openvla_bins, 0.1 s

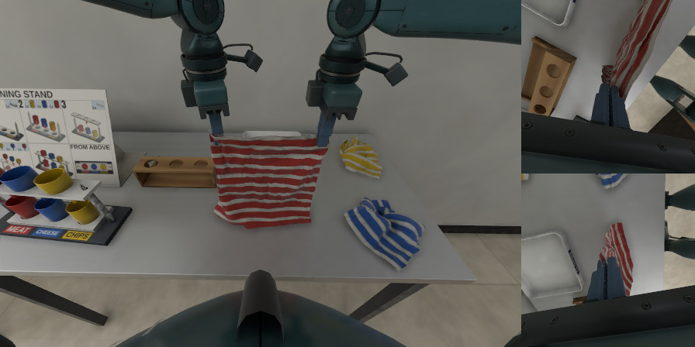R 128 -71 408, 0 73 69, -1 69 -73, 2. L -87 -75 405, 0 72 70, 26 67 -69, 2. Base. Head 0 43. Camera 478, 0 -73 -68

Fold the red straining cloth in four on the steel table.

128 127 137 127 128 127 1 128 127 137 127 129 129 0 128 128 128 128 128
